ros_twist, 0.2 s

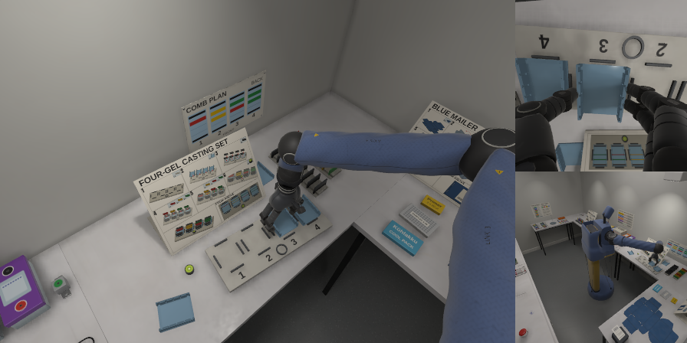R 706 -464 69, 0 0 -100, -10 99 0, 77, tips 0 -50 176, 15 50 178, -15 49 178. Base. Camera 268 -80 1001, 55 -34 -77, -47 -88 5

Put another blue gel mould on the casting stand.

twist: {linear: {x: -0.007, y: -0.004, z: -0.034}, angular: {x: 0.00, y: 0.00, z: 0.00}}
gripper: {position: 0.062}
thumb: {thumb_x: 0.000, thumb_y: 0.000, thumb_z: 0.000}
index: {index_x: 0.000, index_y: 0.000, index_z: 0.000}
middle: {middle_x: 0.000, middle_y: 0.000, middle_z: 0.000}
cmd_vel: {linear: {x: 0.000, y: 0.000}, angular: {z: 0.00}}
